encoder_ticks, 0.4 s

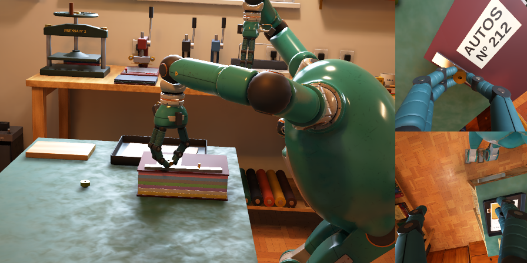R joints 136 89 -54 125 137 -112 -10, 308 -226 280, 0 0 -100, 0 100 0, 126, tips 0 -75 146, 12 74 147, -12 74 147. L joints 93 106 -55 118 106 -90 83, 424 377 98, 1 0 -100, -71 -71 -1, 14, tips 0 16 144, 12 -15 146, -12 -15 146. Torso joints 366. Base. Camera 79 1731 538, 19 -95 -25, -98 -21 5
3599,3057,1434,3469,3601,774,1936,126,0,-75,146,12,74,147,-12,74,147,3102,3251,1419,3388,3253,1028,2996,14,0,16,144,12,-15,146,-12,-15,146,366,0,0,2048

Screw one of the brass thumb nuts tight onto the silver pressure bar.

3599,3058,1434,3469,3601,774,1936,126,0,-75,146,12,74,147,-12,74,147,3074,3252,1450,3383,3255,1027,2406,0,0,-16,124,12,10,134,-12,11,133,366,0,0,2048
